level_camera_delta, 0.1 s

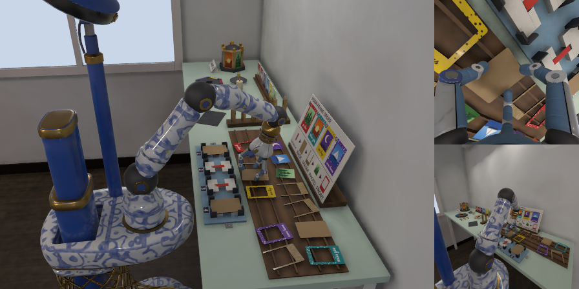R 131 858 1217, -31 95 3, -41 -16 90, 62, tips 0 -42 146, 29 17 144, -34 23 146. Base. Camera 895, 0 52 85, 100 0 0

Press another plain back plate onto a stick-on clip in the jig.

R497486499500500500485t500507499i499500500m506493498 B500500500
